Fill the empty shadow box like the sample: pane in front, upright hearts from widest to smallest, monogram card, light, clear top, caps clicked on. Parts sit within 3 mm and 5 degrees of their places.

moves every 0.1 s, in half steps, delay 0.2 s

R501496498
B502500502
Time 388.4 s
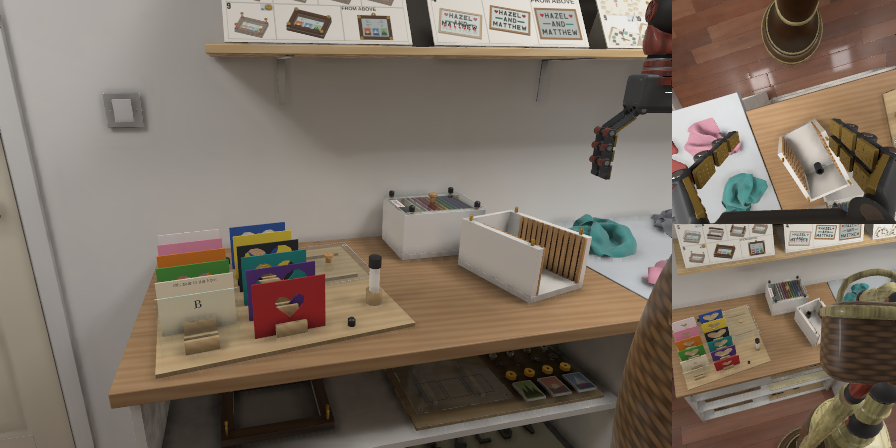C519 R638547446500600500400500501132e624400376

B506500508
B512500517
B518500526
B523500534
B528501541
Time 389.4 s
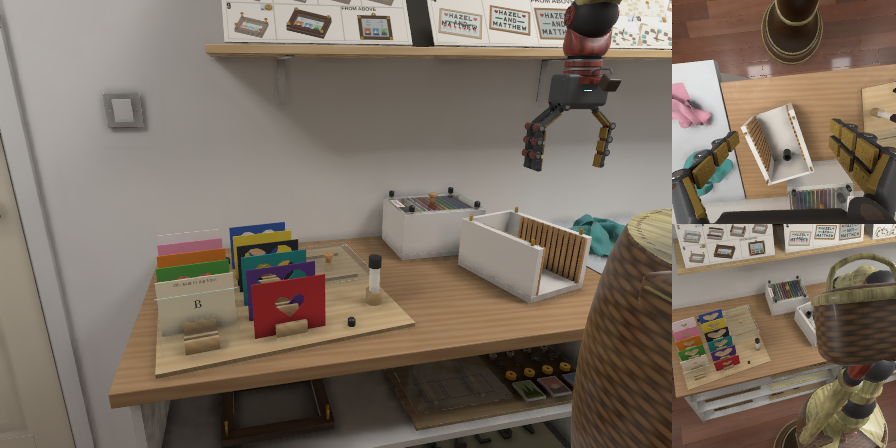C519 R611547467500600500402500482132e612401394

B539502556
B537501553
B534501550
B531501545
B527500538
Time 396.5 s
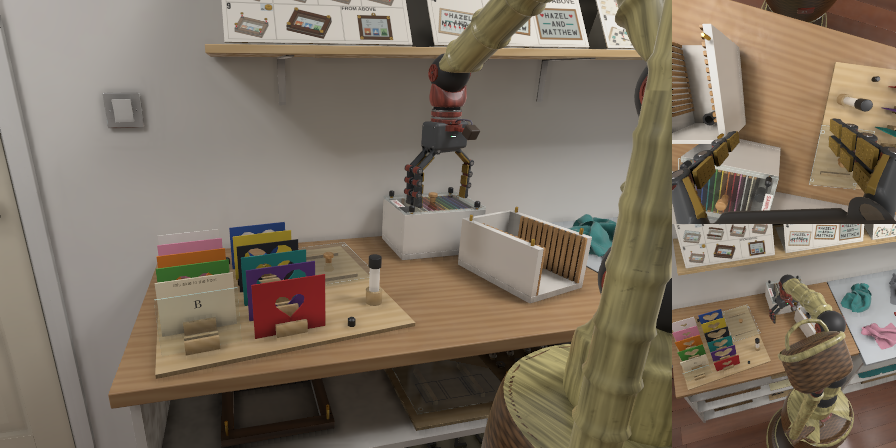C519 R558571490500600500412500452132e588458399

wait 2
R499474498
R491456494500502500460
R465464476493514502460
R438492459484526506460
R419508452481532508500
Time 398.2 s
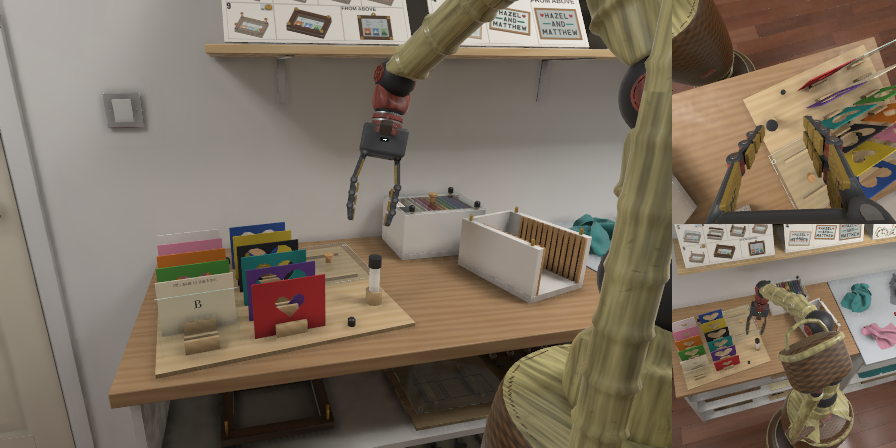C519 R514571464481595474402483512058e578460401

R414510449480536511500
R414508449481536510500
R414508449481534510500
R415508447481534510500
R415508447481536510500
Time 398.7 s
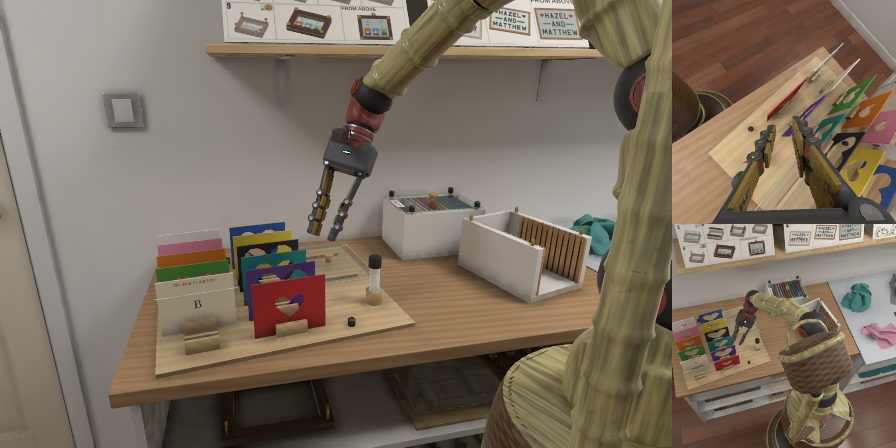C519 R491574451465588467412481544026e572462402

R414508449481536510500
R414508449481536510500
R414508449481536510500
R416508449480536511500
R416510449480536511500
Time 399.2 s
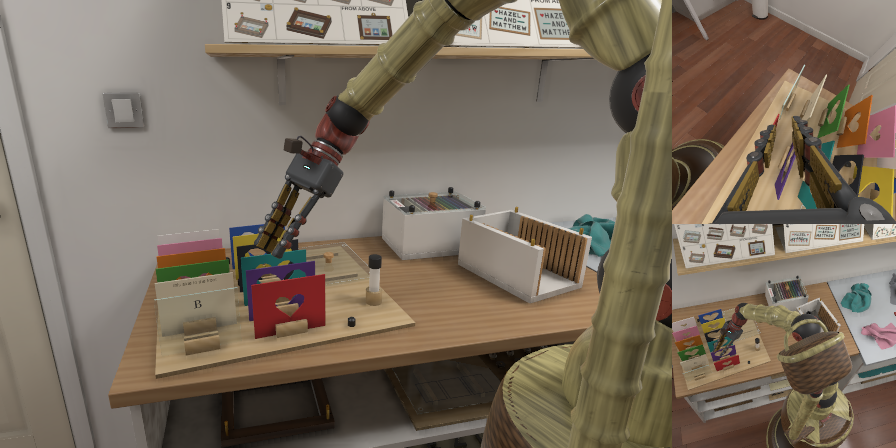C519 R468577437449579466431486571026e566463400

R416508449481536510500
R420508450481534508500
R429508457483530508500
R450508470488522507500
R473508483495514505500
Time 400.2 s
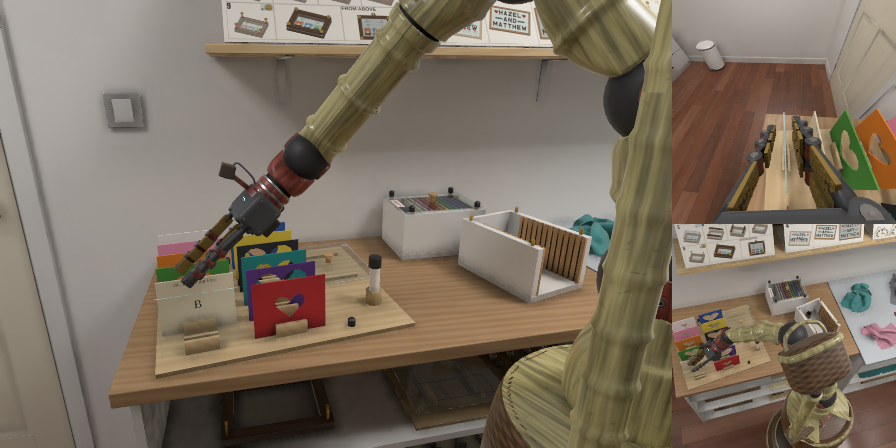C519 R438582420429566475467500594026e555468395

hold
hold
R504492499
hold
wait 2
R502520499
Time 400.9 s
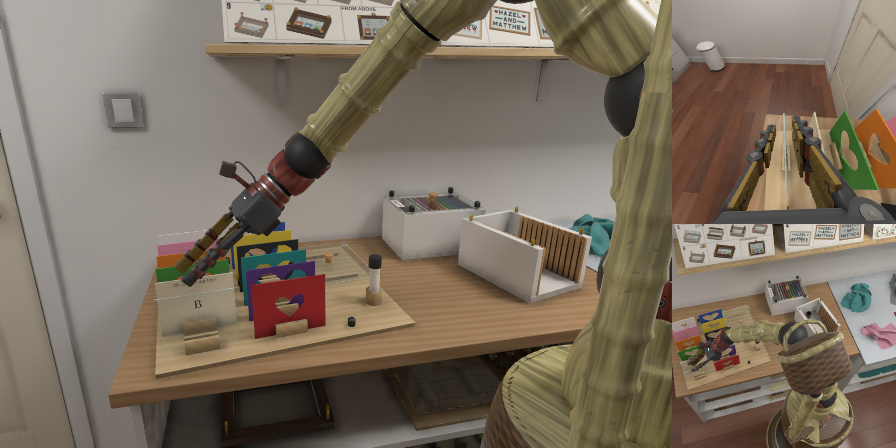C519 R438582420429566475467500594026e556468395

R502542499502500499500
R504550499
R502538499
R504520499
R504504499
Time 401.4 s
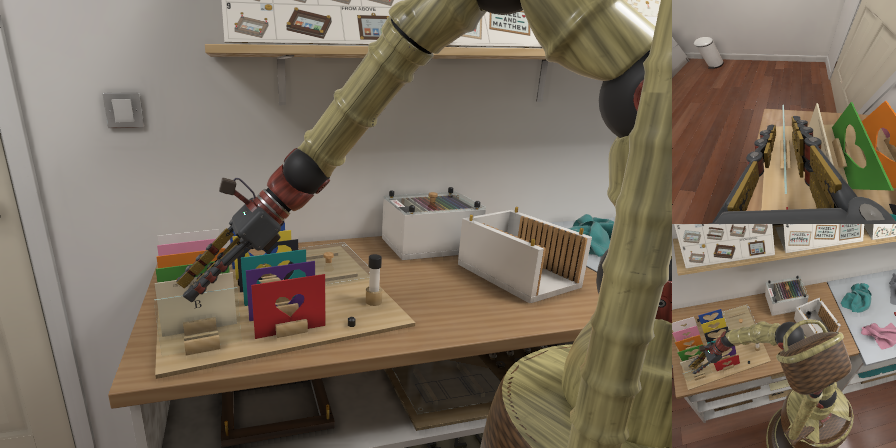C519 R438590420430567476467499594026e552471397

hold
R504496499500500500474
hold
hold
R502496499
hold
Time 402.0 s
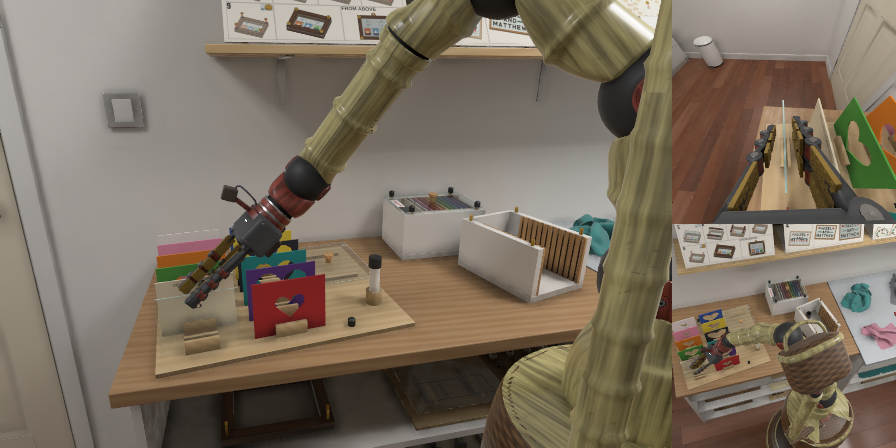C519 R438592420430567476467500594026e551472397

hold
hold
hold
hold
hold
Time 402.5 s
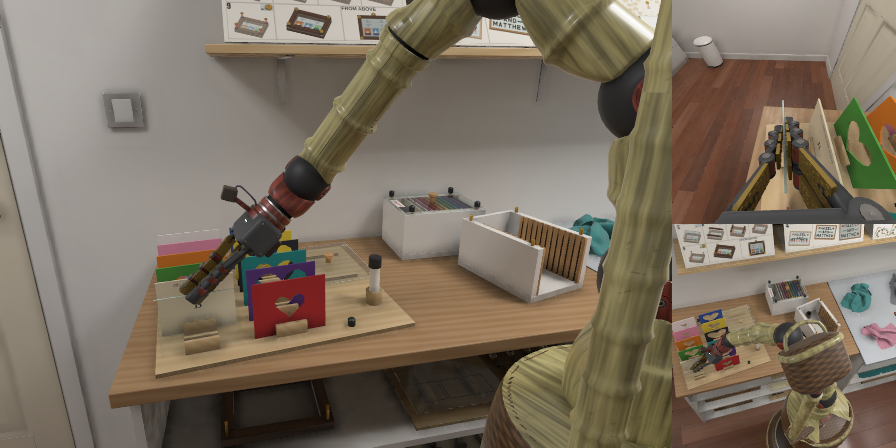C519 R438592420430567476467499594003e551472397

hold
hold
hold
hold
R502472499
R502444499
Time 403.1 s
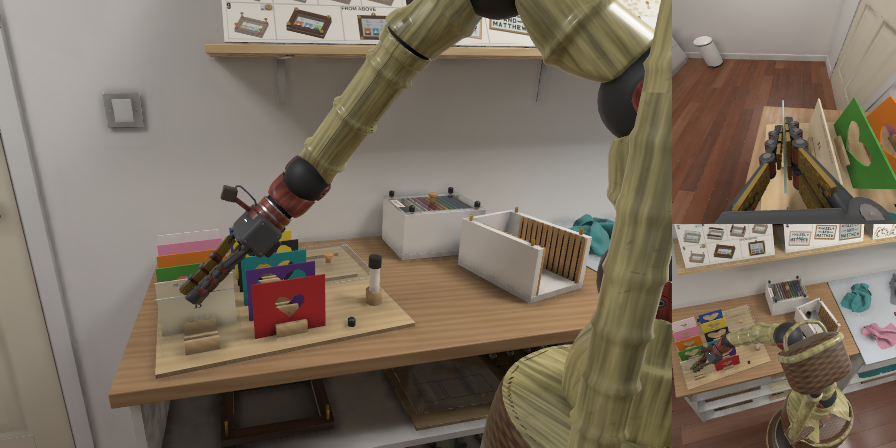C519 R438592420430567476467499594002e551472397

R502410499
R504396499500500500500
R508386502
R519392505
R546408514
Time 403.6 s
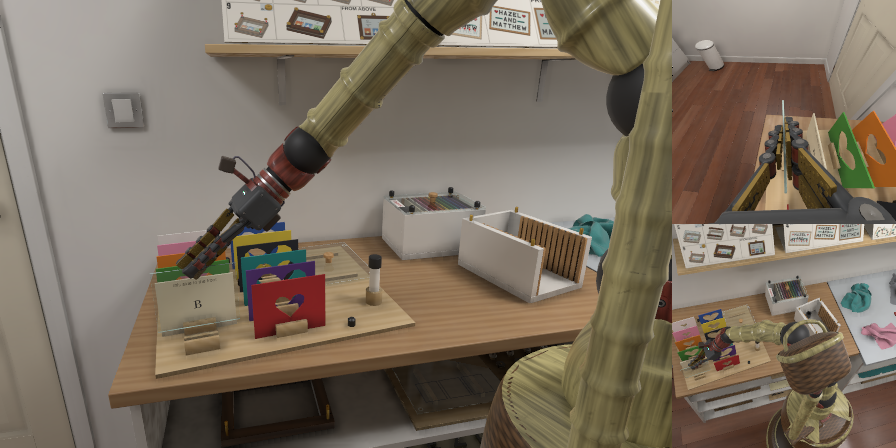C519 R439576420430567476467499594002e558465393

R573428521499498502500
R594454527
R603476531
R605490532498496499500
R605494532
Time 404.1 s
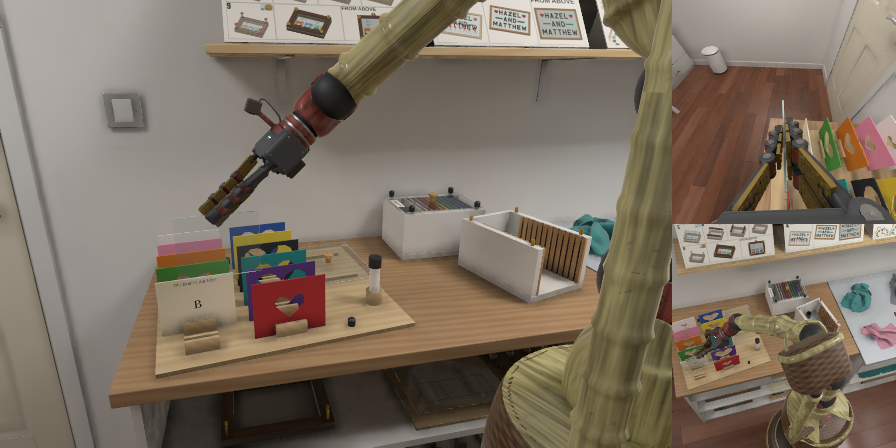C519 R452556424429566476467499594002e574457386

R606494530
R608492530500498500500
R610492531500496500500
R608494530
R607494532500498500500
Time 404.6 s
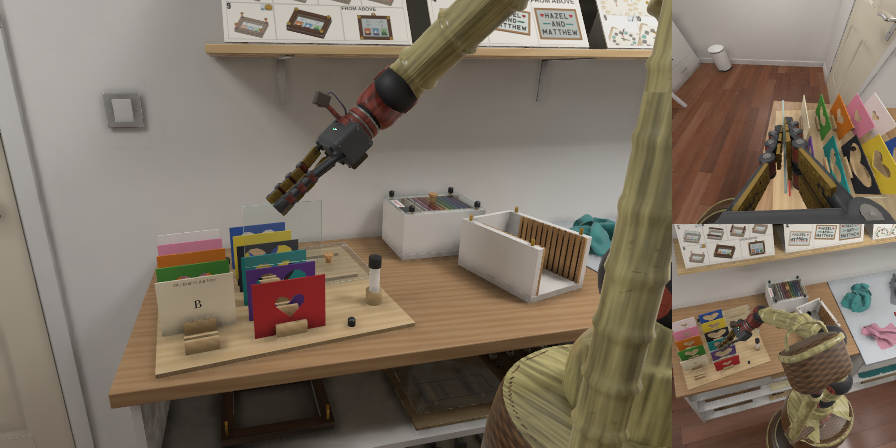C519 R479554432429565474465499594002e587455382

R605492532500498500500
R607492532500496500500
R607492532
R607492532498496499500
R608492530
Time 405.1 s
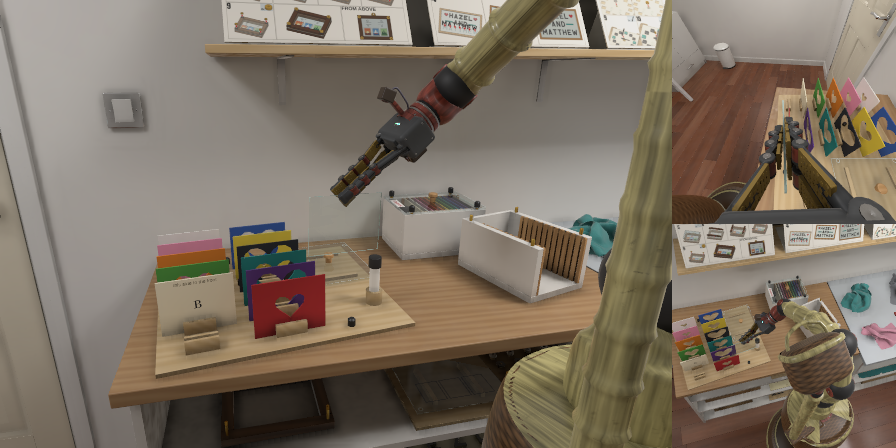C519 R507552440428564473464498593002e594454378

R607492532500496500500
R607492532
R607492532500498500500
R605494532498498499500
R605496532498496501500
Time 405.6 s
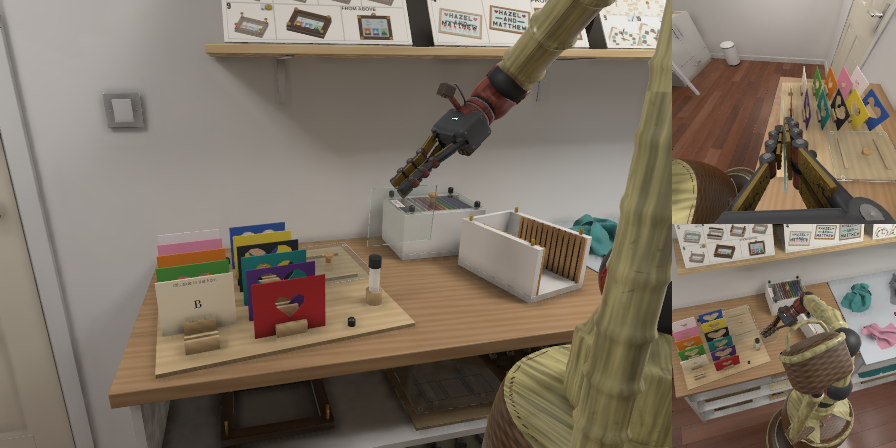C519 R534551448429564471462498592002e597454379

R607496532
R608498530500496500500
R606498530500496500500
R606502530
R605504532
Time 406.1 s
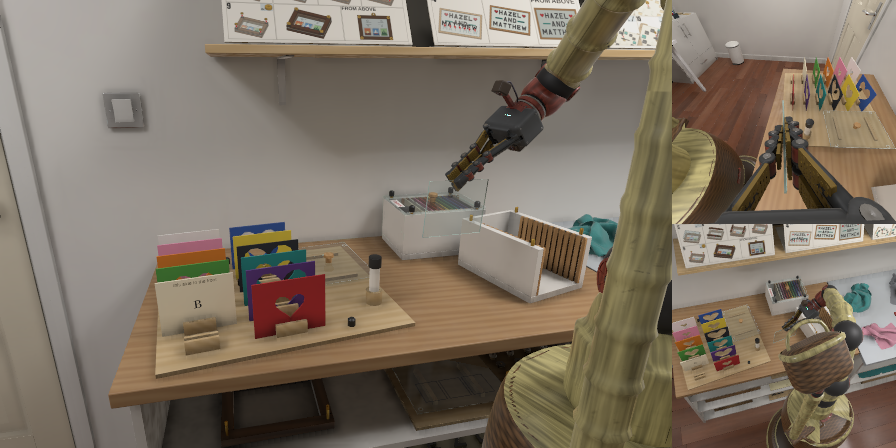C519 R562550457428563470460499592002e601455387

R605504532500498500500
R605506532500496500500
R606508530499496502500
R604510529
R604510529500498500500
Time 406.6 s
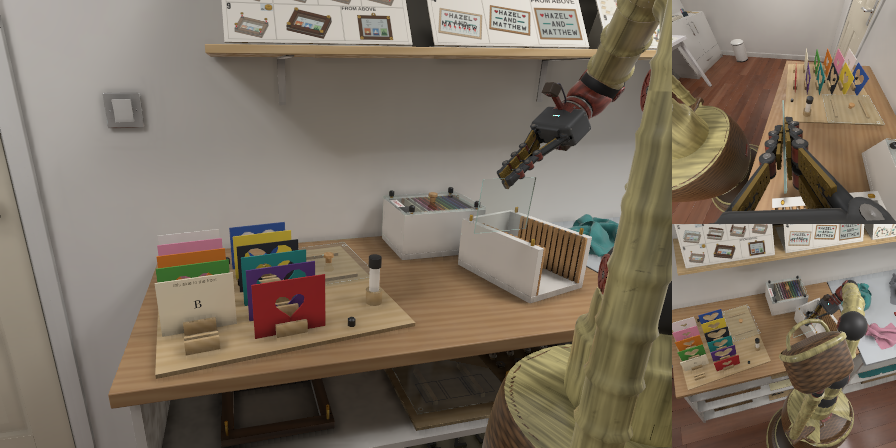C519 R589551465429562468459499591002e609458400

R602510529500498500500
R598510528500496500500
R590510526
R567512520
R541512511
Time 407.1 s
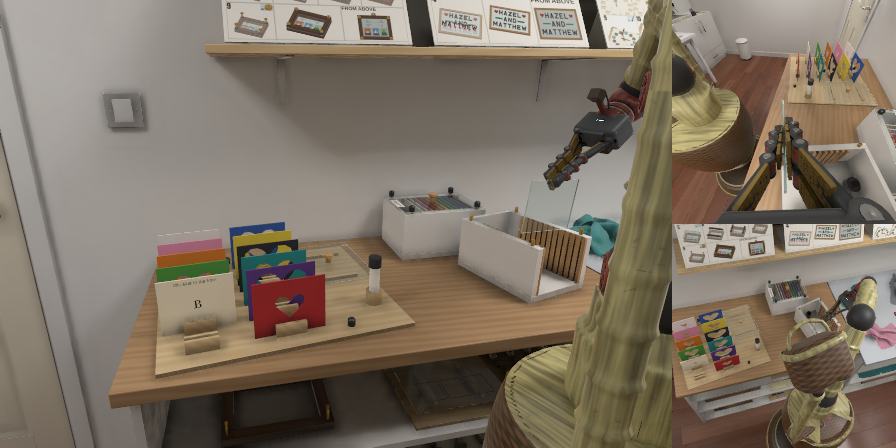C519 R616554473429561466457499590002e622465413

R516506502
hold
R501498498
R501498498
R501498498499500502500
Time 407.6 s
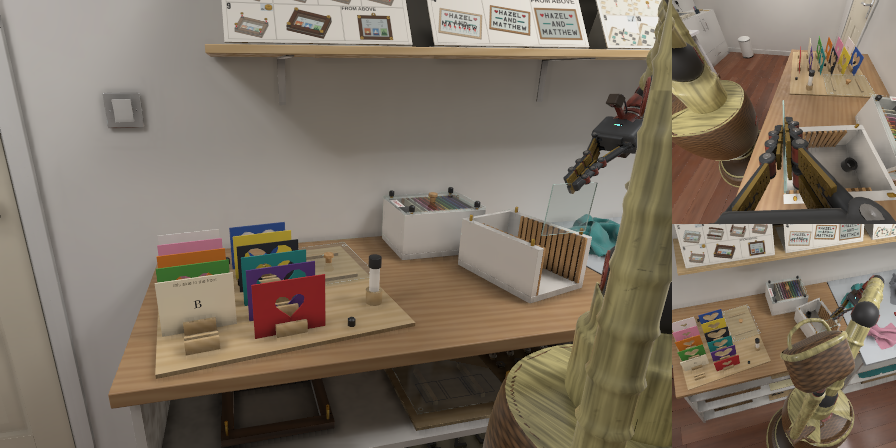C519 R626556476429562466456499590002e627469418

hold
R499498498
R500502500
R500506500
R500508500
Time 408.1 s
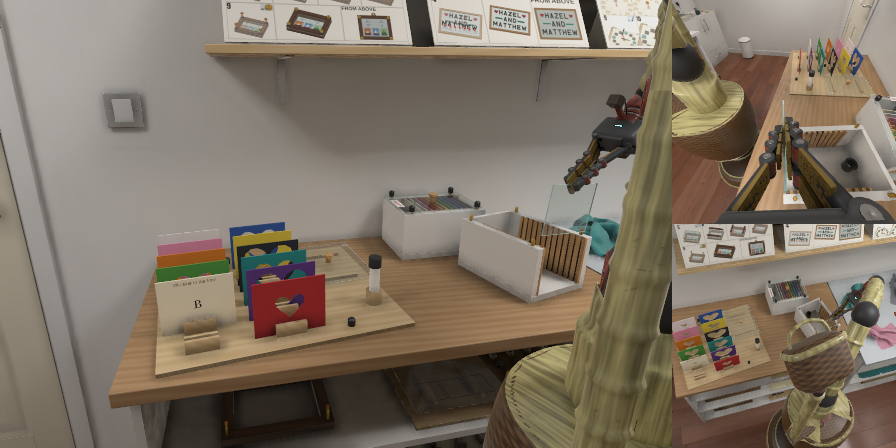C519 R627557476428561466456499590002e628469418

R500506500
R501506498
R501506498502498501500
R501508498
R501506498500500500500
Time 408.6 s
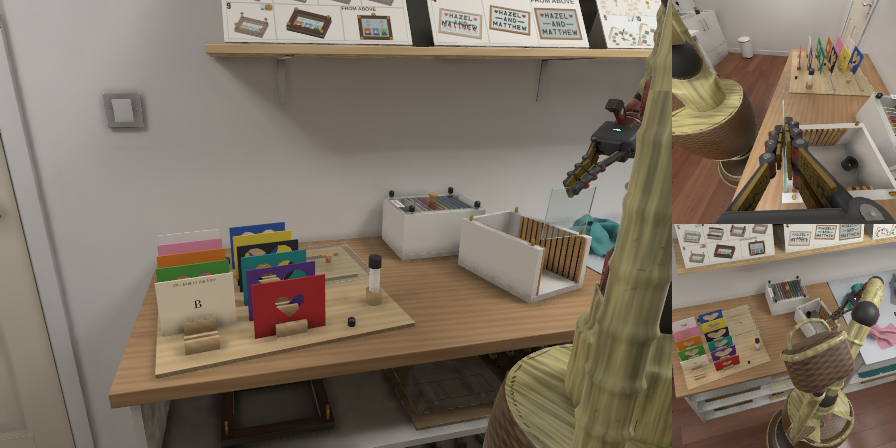C519 R627559477428561466456499590002e629470420

R502506499
R502506499
R501506498502500499500
R499506498
R497506497
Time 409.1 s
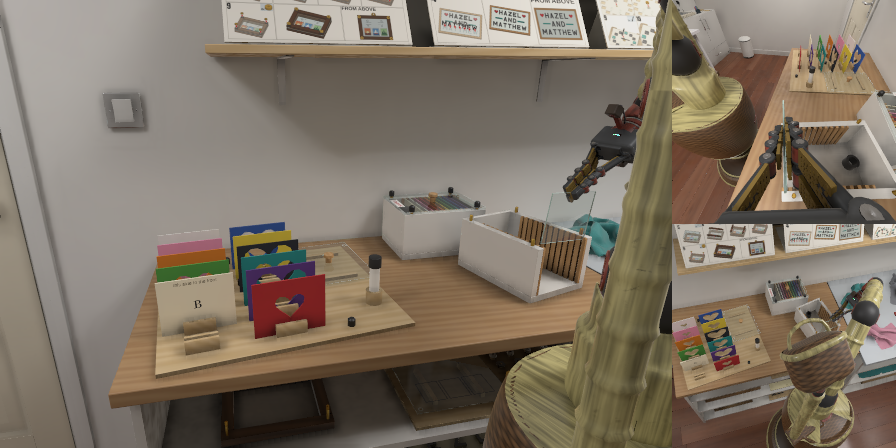C519 R627562477428561465456499590002e630471421

R499504498501500496500
R499500498
hold
R501498496
hold
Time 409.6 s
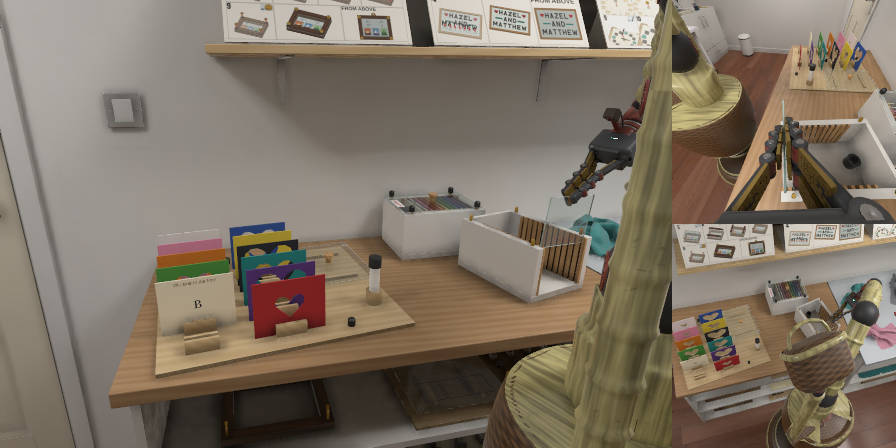C519 R627564477429562466456499590002e629471421

R499508496502500499500
R493526494504500493500
R491548494504500491500
R491560494504500491500
R495568497
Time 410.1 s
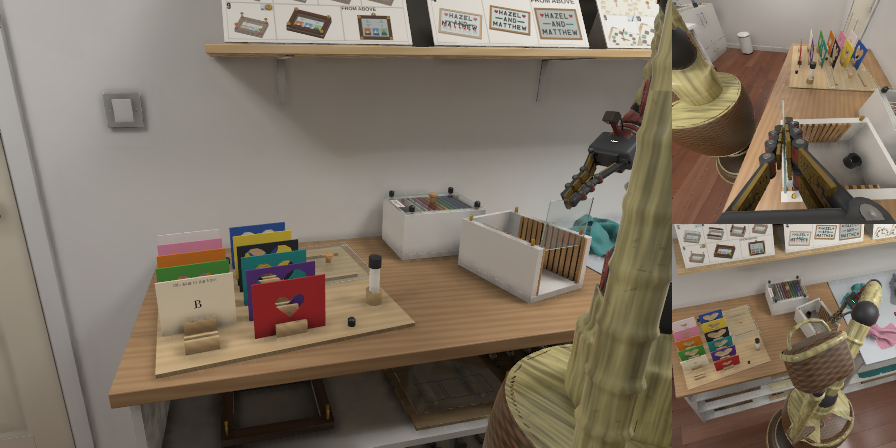C519 R626567477430563467456498590002e629471421

R497572497
R499566498
R499550498
R499530498502500499510
R501510498501500498507
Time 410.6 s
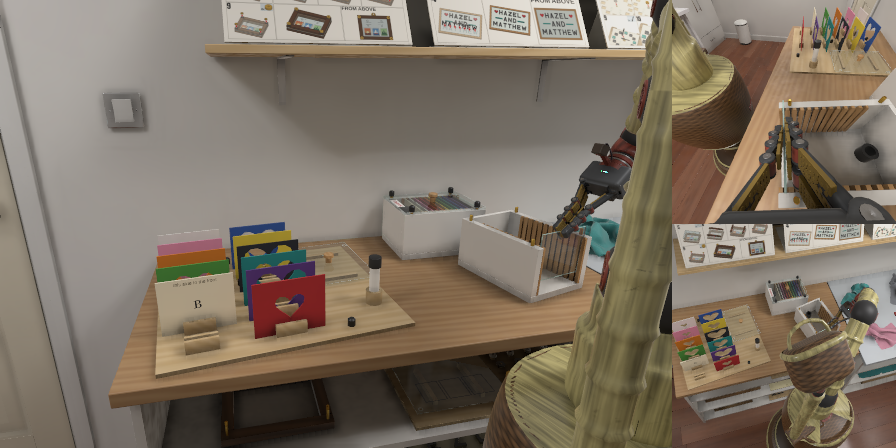C519 R625585477432566467455499590002e631476426

hold
hold
hold
hold
hold
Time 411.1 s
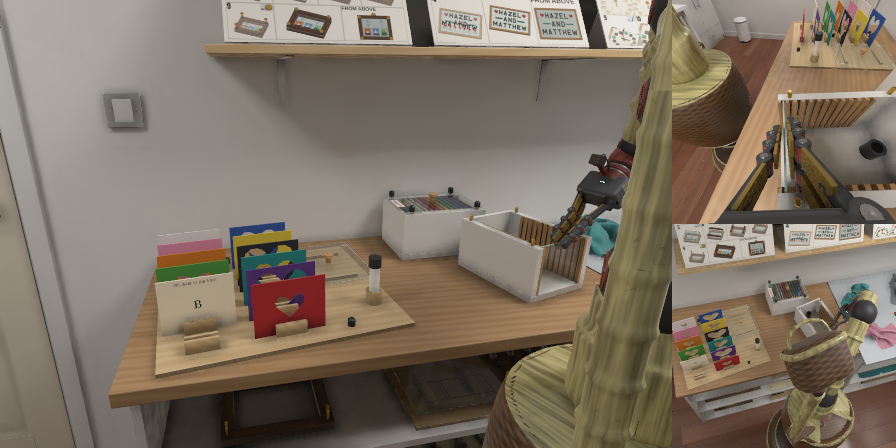C519 R625589477433567467456499590012e631478427

hold
hold
hold
R495498495
hold
hold
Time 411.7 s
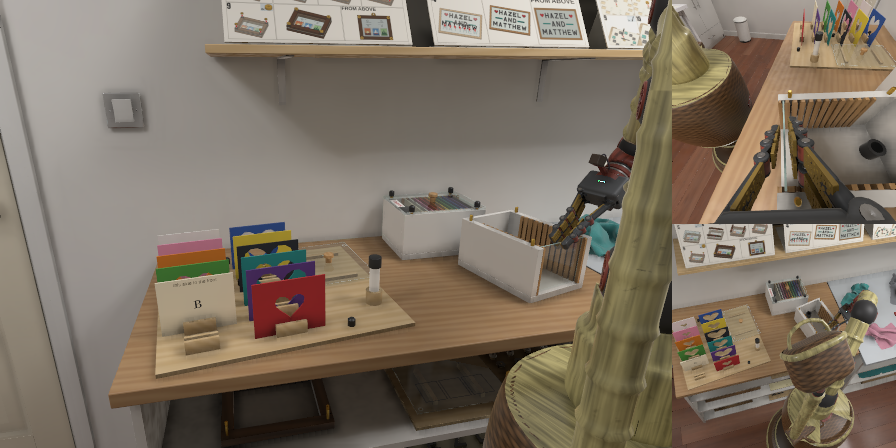C519 R625589477433567467456499590013e631478427

hold
R499472498
R490448497502500501513
R453446498
R414464498500502500500
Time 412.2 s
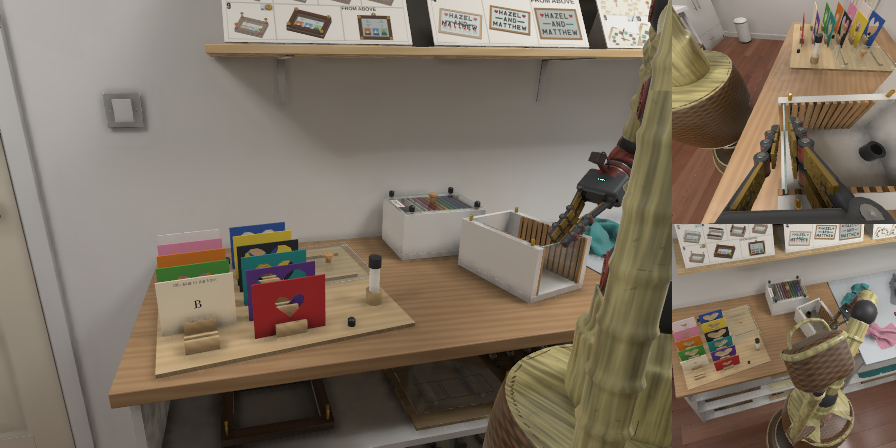C519 R625586476433567468456499590013e631477426

R390476500
R390478502500502500500
R390480500500504500500
R391480498
R391480498499504502500
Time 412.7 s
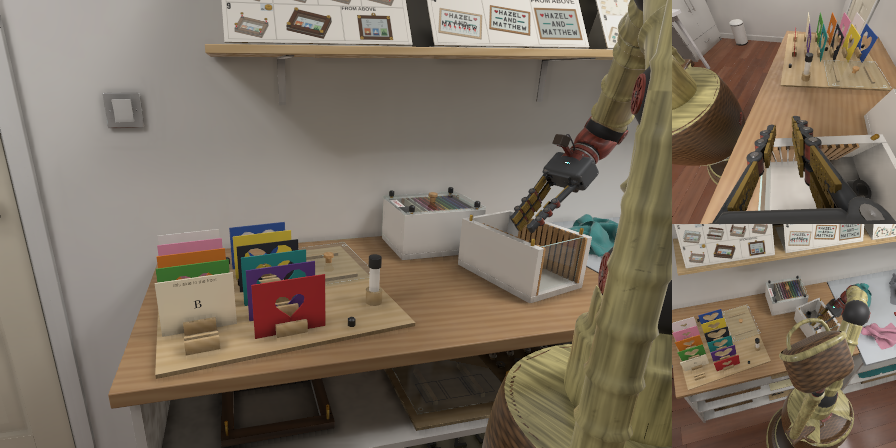C519 R601578477433567468456499590026e619470420

R390482500
R388486500
R388488500501504502500
R388492500
R388494500499504502500
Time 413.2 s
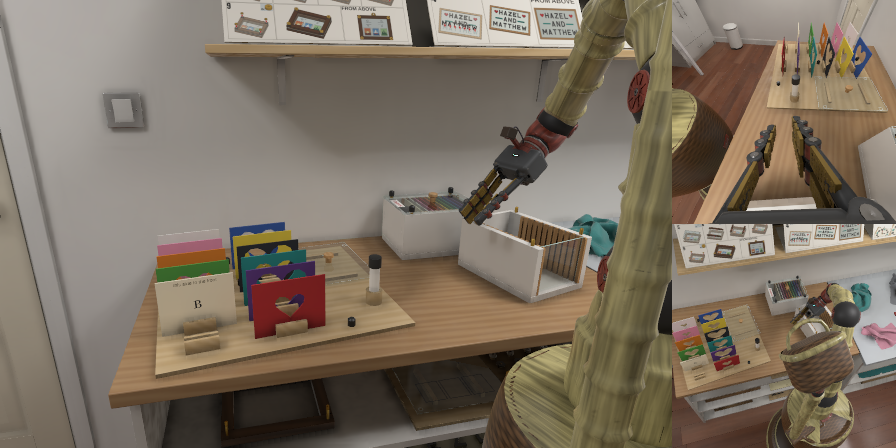C519 R573574478432567469458499591026e607466416

R388496500500504500500
R388498500
R388500500501504502500
R390504500
R390504500499504502500
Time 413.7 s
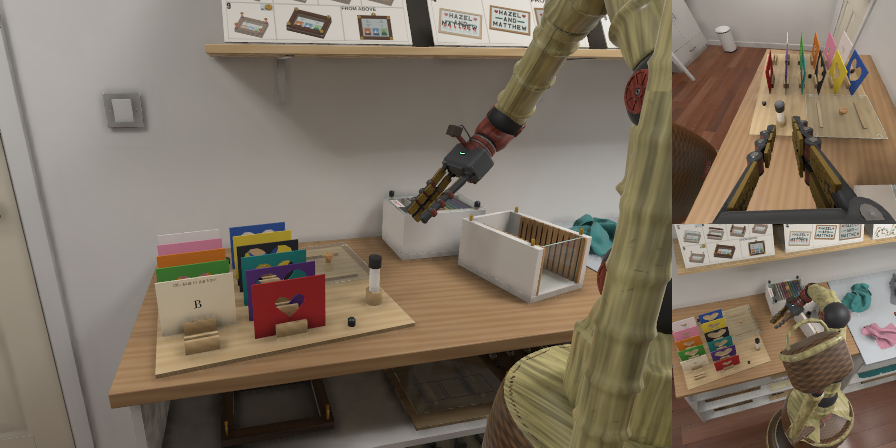C519 R544574478432567471460499592026e597465414

R390504502500504500500
R388504502502504501500
R390504500501504502500
R390504500
R390504502499504502500
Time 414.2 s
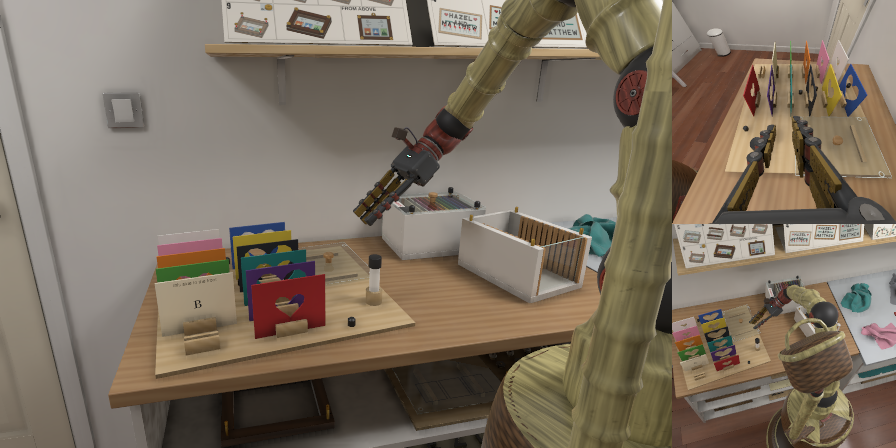C519 R515575479431567472462499593026e586466416

R390506502
R390506500501506502500
R390504502
R392502503
R396504502500504500500
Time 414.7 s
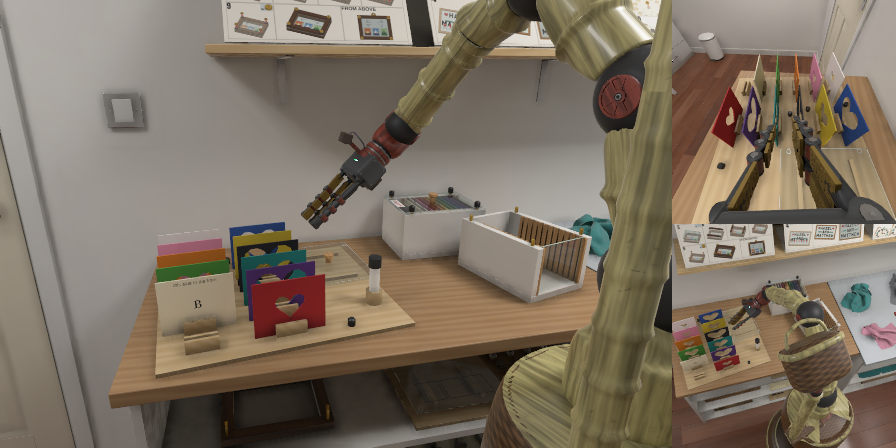C519 R486577479430567474465499594026e574470420

R404504502
R429506502501504502500
R456508501
R483504502
hold
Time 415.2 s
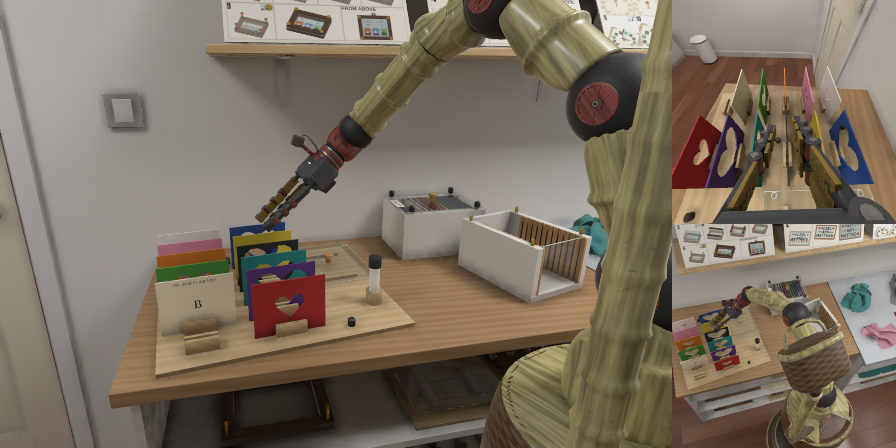C519 R462579480430567476467499594026e561476423

hold
hold
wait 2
R504498499
R506496502
R506496502
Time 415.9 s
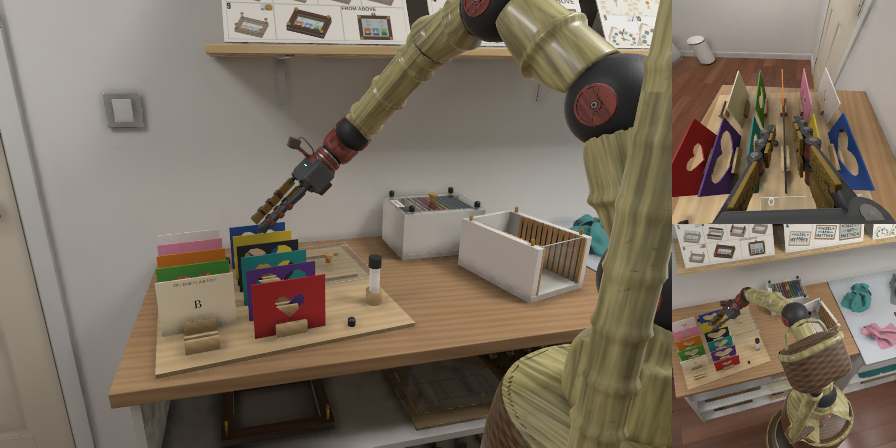C519 R460580480429567476467499594026e560477424

hold
hold
hold
R502510499
R502526499
R502540499
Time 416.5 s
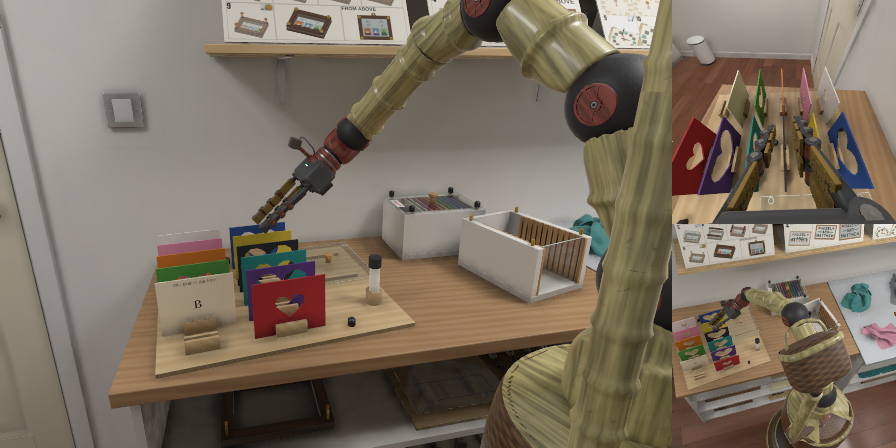C519 R461580481429567476467499594026e560477424

R502542499
R502536499
R502524499
R502510499
hold
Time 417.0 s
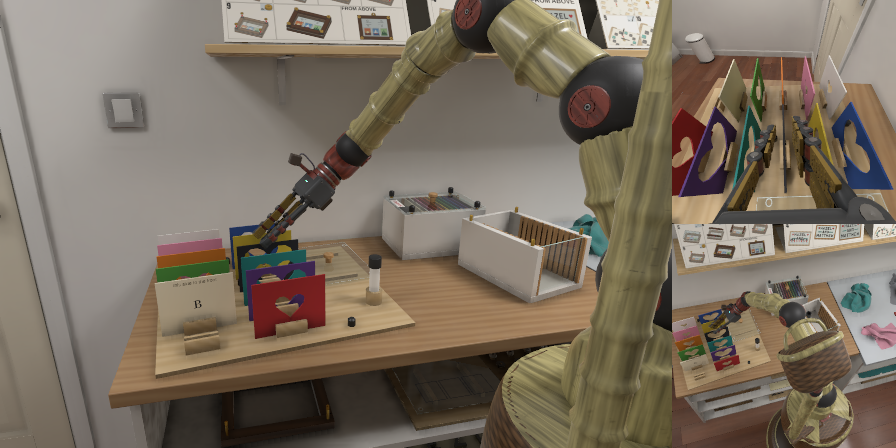C519 R461590481429567476467499594026e558481427

hold
R504496499499500502474
hold
hold
hold
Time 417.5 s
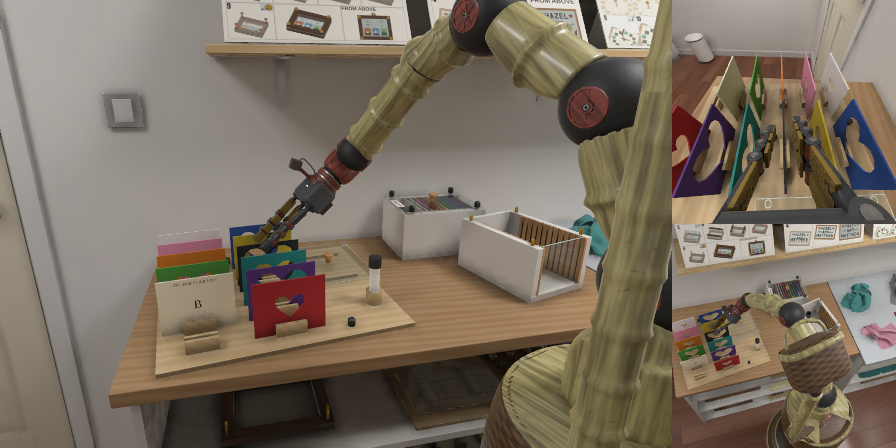C519 R461591481429566476467499594026e557482428

hold
hold
hold
hold
hold
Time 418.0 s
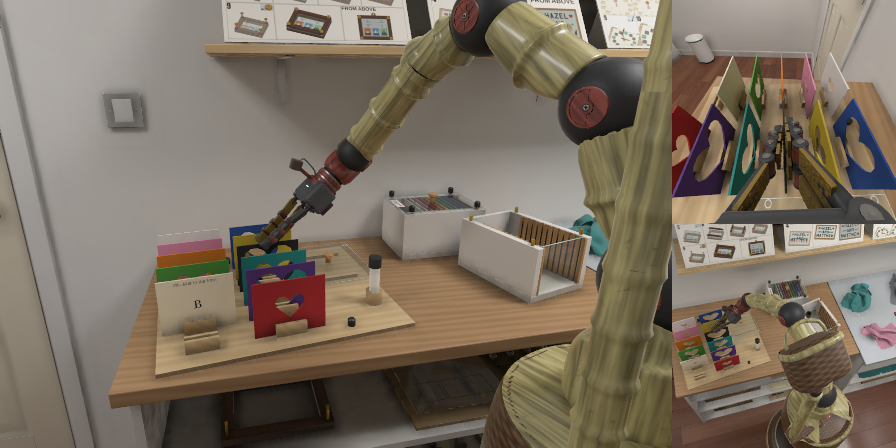C519 R461591481429566476467499594003e558482428

hold
hold
R502496499
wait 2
R502472499
R506444500
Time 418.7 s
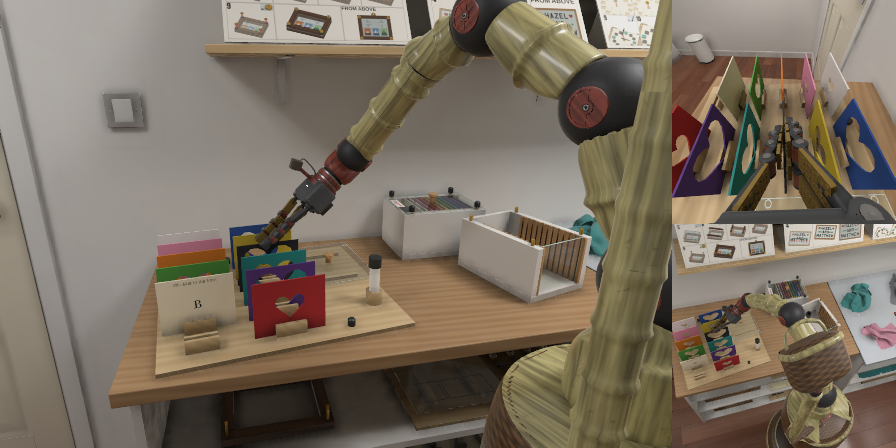C519 R461591481429566476467499594002e558482428

R527424499
R554424498
R581440500
R601460502498496501500
R609474502
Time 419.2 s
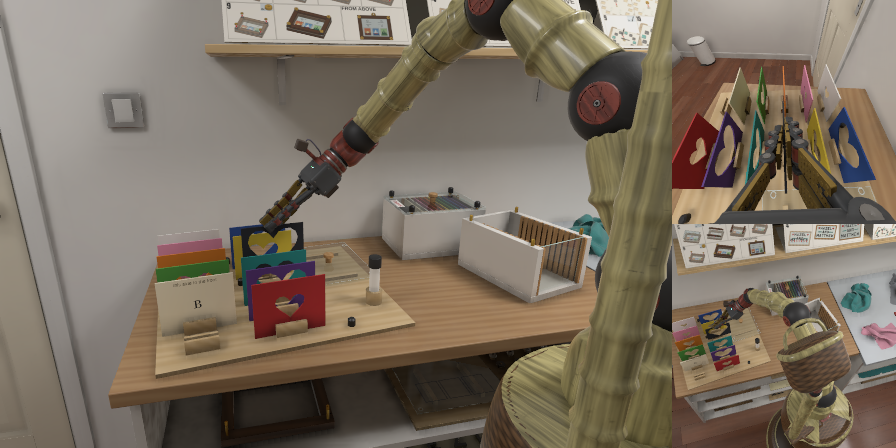C519 R466579480429566477467498595002e563475423

R610476500498496499500
R610476498500496500500
R610474498
R612474500498496499500
R612474500498496499500
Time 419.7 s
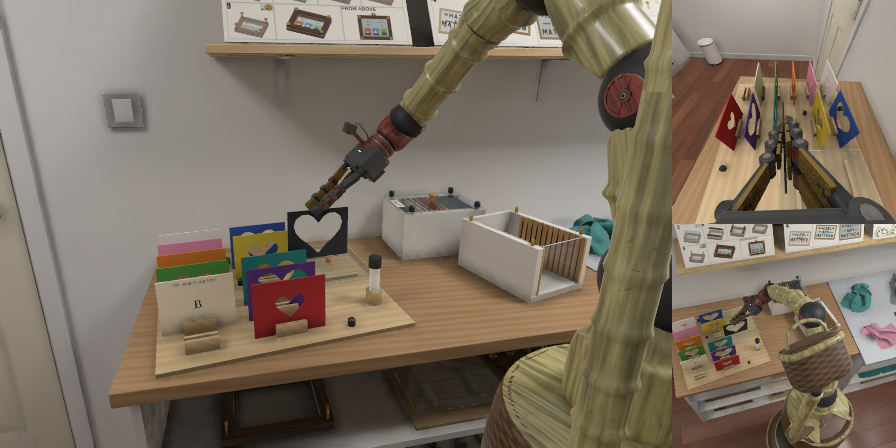C519 R492571480428565475466498594002e577468417

R610476500498496501500
R610476500498496501500
R610474500
R610474500500496500500
R610474500500496500500
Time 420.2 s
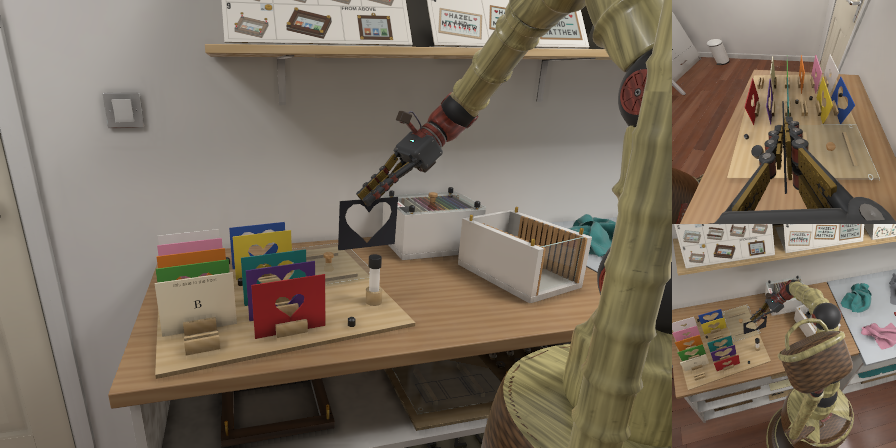C519 R520565480428564473464499593002e589464413

R610474500500494500500
R610476500
R610476500498496501500
R608478497498496501500
R608480497
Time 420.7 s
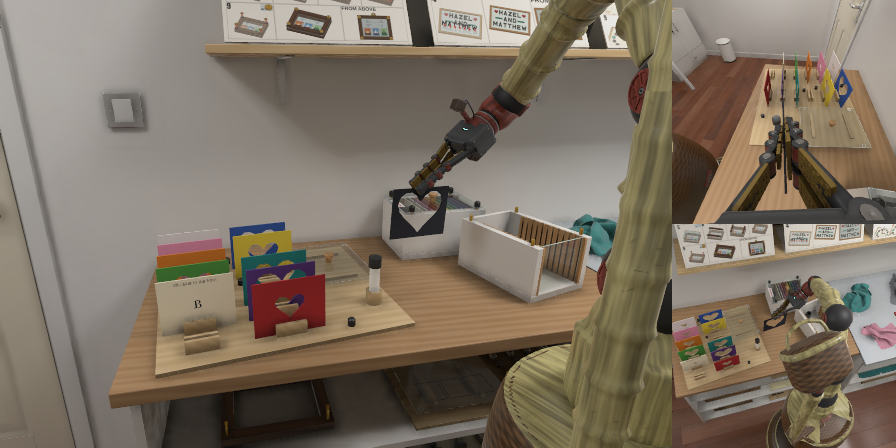C519 R549559480428563471461498592002e598462410

R610482498500496500500
R610484500500496500500
R610486500498496501500
R610490498498496501500
R610494498
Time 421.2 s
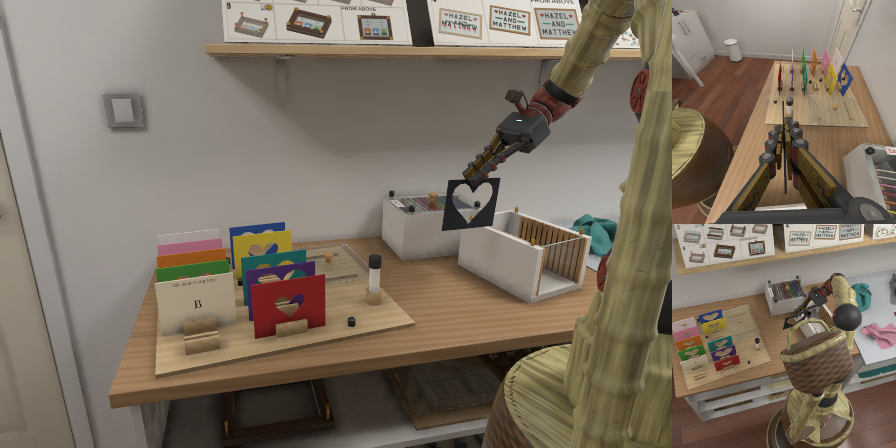C519 R577554480428562470460498591002e608462411

R610496498500496500500
R608496497
R608498497500496500500
R604502496500496500500
R594510498498496501500
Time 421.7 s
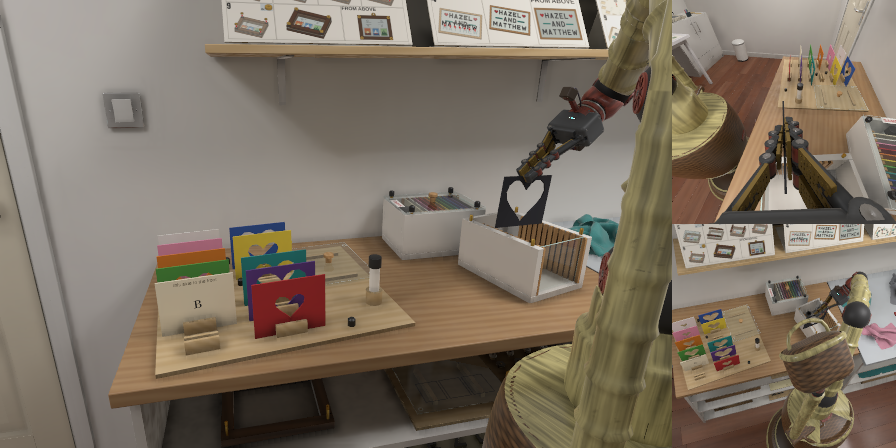C519 R605553481428561467458498591002e619466416

R563522498
R530530497
R507520498
hold
hold
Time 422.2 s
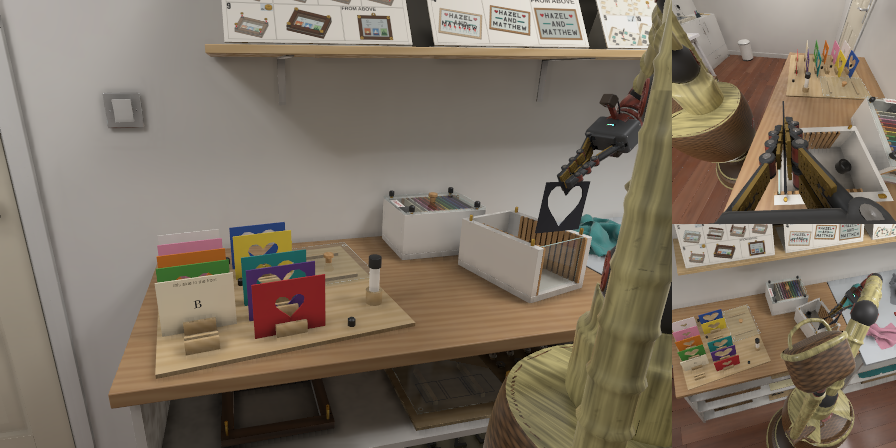C519 R625557481428560465456499590002e628471421

hold
hold
R499498496
R497498495
hold
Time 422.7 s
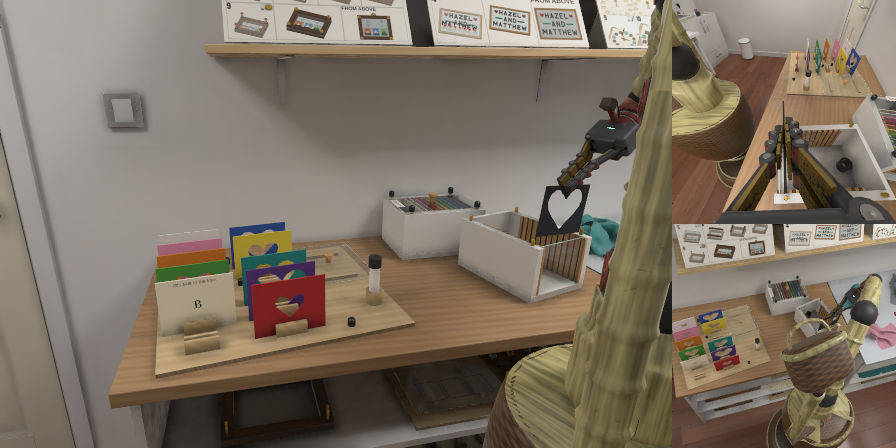C519 R625558481428560465456499590002e629472422

hold
hold
R499498498
R499502496
R497506495
R499506498
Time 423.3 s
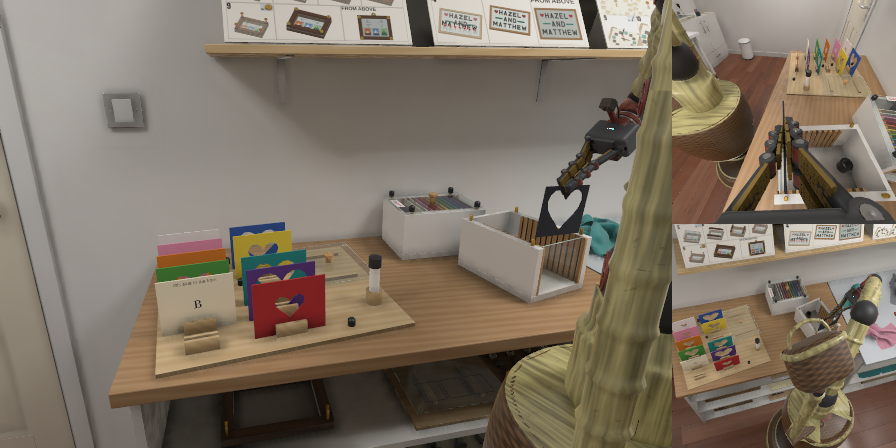C519 R625558480428560465456499590002e628472422

R499506498
R501506498
R501506498
R502506499
R502506499502500499500
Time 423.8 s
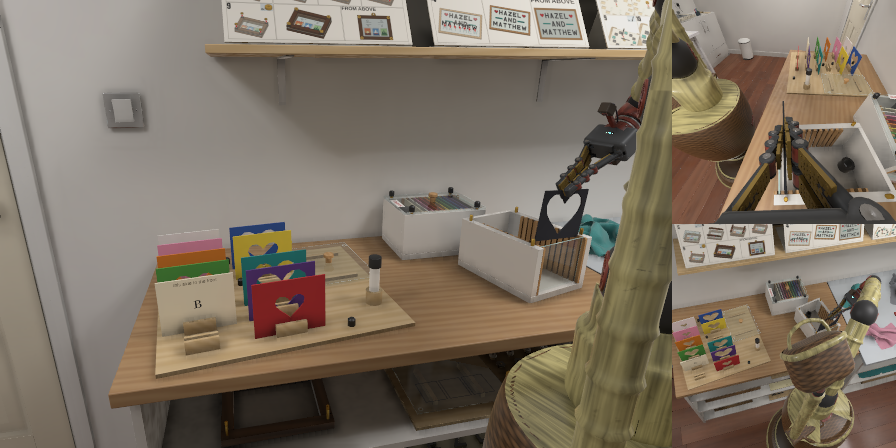C519 R625561480428560465456499590002e629472422

R501506498
R497504495501500498500
R497506495501500496500
R497504497
R499500498
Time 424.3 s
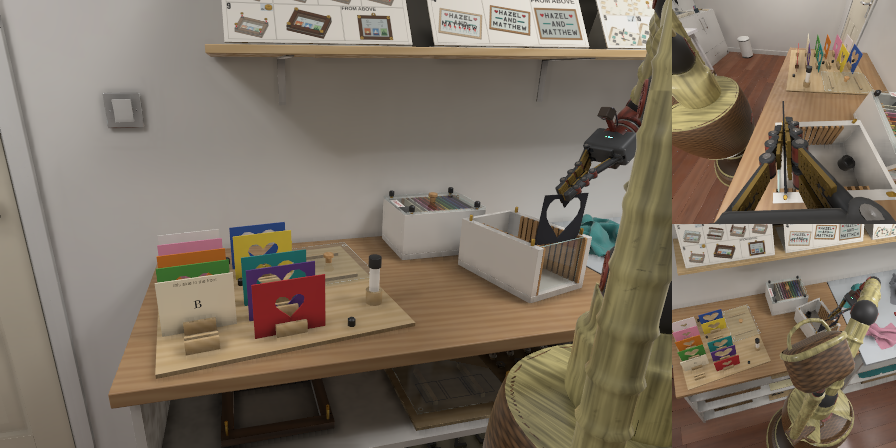C519 R625563480428561466456499590002e629473423

hold
hold
R495516495503500497500
R491536494504500493500
R491552494504500491500
